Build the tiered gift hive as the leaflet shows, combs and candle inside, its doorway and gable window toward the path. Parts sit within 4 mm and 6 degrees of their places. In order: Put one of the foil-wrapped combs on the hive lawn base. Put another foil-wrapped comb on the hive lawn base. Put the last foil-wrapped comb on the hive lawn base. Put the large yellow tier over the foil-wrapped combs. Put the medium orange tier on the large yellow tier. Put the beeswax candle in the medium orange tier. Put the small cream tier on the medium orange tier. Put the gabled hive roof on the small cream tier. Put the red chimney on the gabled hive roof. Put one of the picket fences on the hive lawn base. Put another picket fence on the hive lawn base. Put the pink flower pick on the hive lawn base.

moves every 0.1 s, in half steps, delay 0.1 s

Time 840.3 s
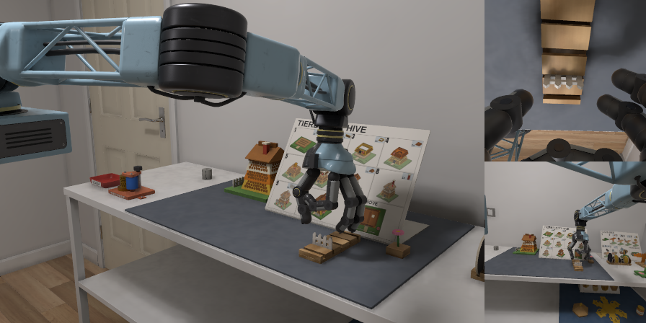C512 R550589494492599488572497431069t500453676i530556678m500545678r470475619e492497408

R500534500
R499538502e502526505
R499534502
R499526502
R500512500
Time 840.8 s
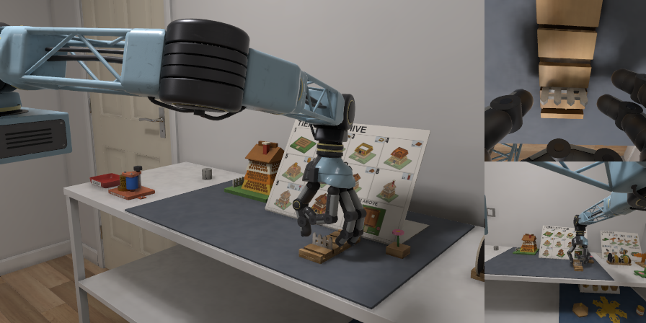C512 R550598494492599488572497431069t500453676i530556678m500545678r470475619e492502409

hold
hold
Rt500510500m500489500
hold
Rm500491500
hold
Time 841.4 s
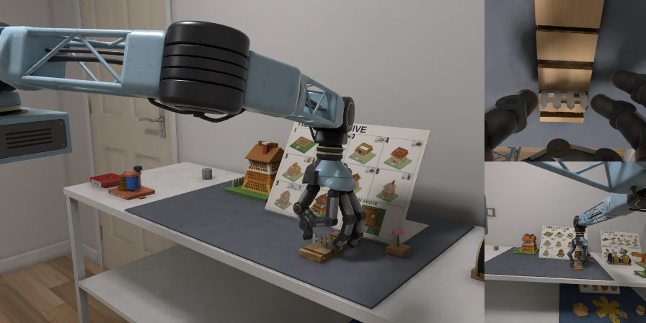C512 R550598494492599488572497431052t500461676i530556678m500536678r470475619e492502409

hold
Rt500503500m500498500
Rt500504500m500497500
Rt500505499m500496500
hold
Rm500495500
Rm500493499
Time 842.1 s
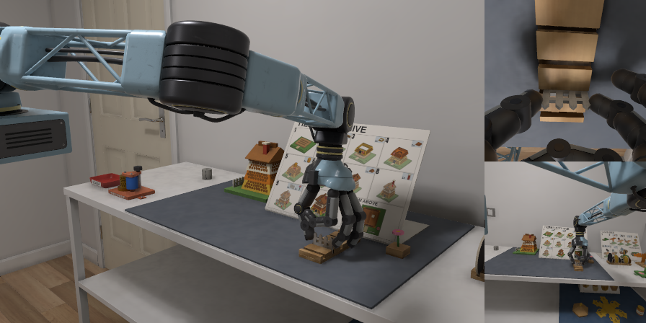C512 R550598494492599488572497431048t500464676i530556678m500536679r470475619e492502409

hold
R500498500
R500484500
R497464501
R497438503
R492418507499496502500e503460499
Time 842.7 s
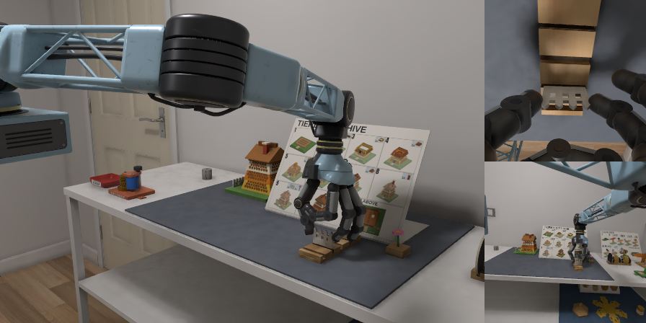C512 R550593494493599488572497431048t500464676i530556678m500535679r470475619e492500409

R485406519497492503500e502452505
R473404534497486503500e506448516
R459416551495480502500e511448529
R446430565494476504500e516454542
R437452579491474505500e522468557
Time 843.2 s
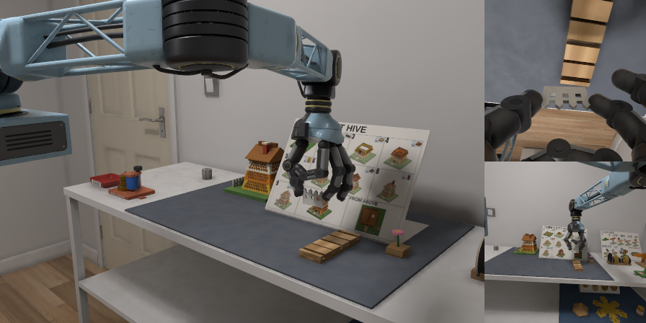C512 R543571502493599485580496440048t500464676i530556678m500535679r470475619e493488411

R433470584491474505500e525476566
R429486588492474503500e525484571
R429494588494474504500e523492570
R429496588494474504500e523496579
R430496589493474501500e521498583
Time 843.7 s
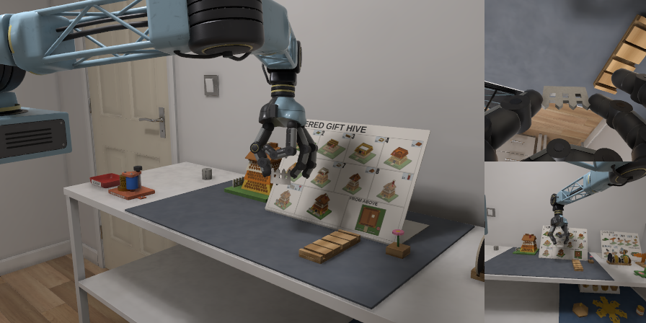C512 R526565523495597477592495460048t500464676i530556678m500535679r470475619e499482427

R431496592493474501500
R433494593493474501500
R435496593493472501500
R437496594493472501500e504460610
R440496596494474499500e499462616
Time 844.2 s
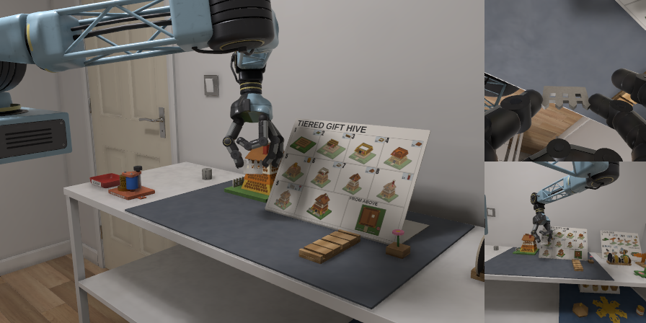C512 R507564549502595469599494486048t500464676i530556678m500535679r470475619e504477457

R443494599494474499500
R449496602496474500500
R455494603496474500500
R459494604495474497500e477480622
R464494607495472497500e467464625
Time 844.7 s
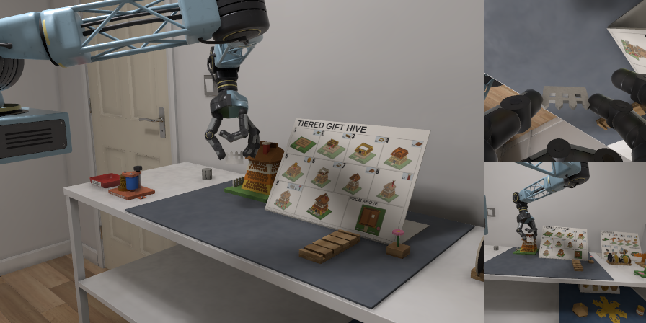C512 R495563575510593465599493510048t500464676i530556678m500535679r470475619e501473487

R471494610495472497500e463478624
R480494610495474496500e463498615
R491496610495474496500e461510608
R500494610495474496500e458510602
R513494610495472496500e454514600
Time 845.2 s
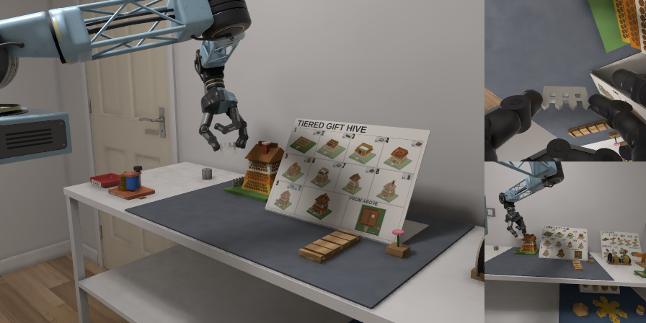C512 R491561601520591463595492531048t500464676i530556678m500535679r470475619e493471512

R523494608496472494500e452518595
R536496604496472494500
R544500601496472494500
R550510598499472493500
R549522595499472493500
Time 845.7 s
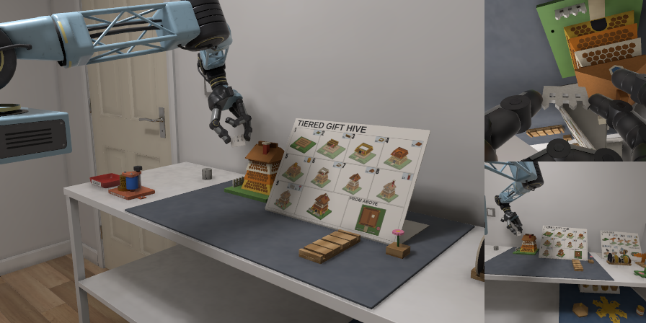C512 R499560628531588465584492553048t500464676i530556678m500535679r470475619e480475537

R545542589497472492500
R542562581497472492500
R535580567500474491500
R528592548500478491500
R519602531501482494500
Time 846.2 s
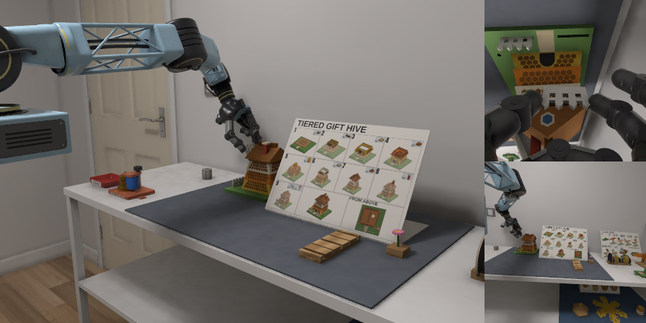C512 R510577649543585471569490572048t500464676i530556678m500535679r470475619e462492559

R511602518503488495500
R508582506502492496500
R506558501
R503530499
hold
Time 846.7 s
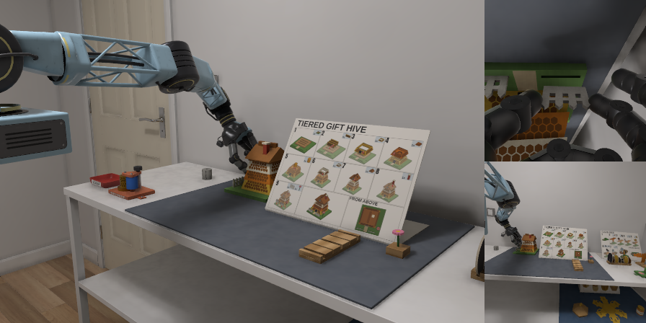C512 R512595652546584473564489576048t500464676i530556678m500535679r470475619e458503562

hold
hold
R501504498502500496500
R500506496503498495500
R498506495
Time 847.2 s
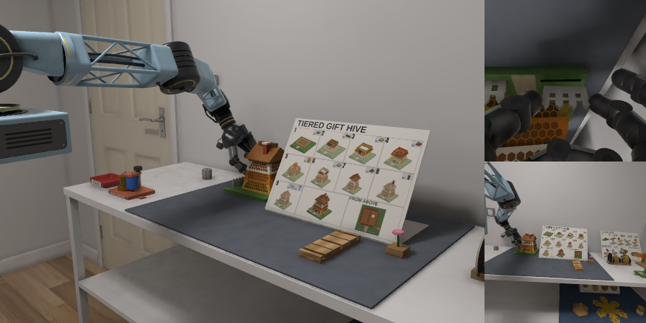C512 R512595652548584475563486576048t500464676i530556678m500535679r470475619e459503561

R500506496
R501508498
R500508500
R500506500
R500504500
